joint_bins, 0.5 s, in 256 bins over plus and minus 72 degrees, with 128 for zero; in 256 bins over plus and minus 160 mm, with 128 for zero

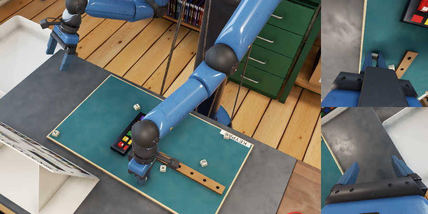R joints 30 -7 120 3 -85 170, 434 -406 96, 43 -18 -89, -34 -94 3, 94. L joints -12 38 47 0 -85 -77, 635 99 22, 0 0 -100, -100 -1 0, 17. Torso joints 725. Base. Camera 1120 386 1015, -58 -30 -76, -52 85 6

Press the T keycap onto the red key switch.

128 128 128 128 128 128 255 127 121 152 128 115 126 0 128 128 128 128
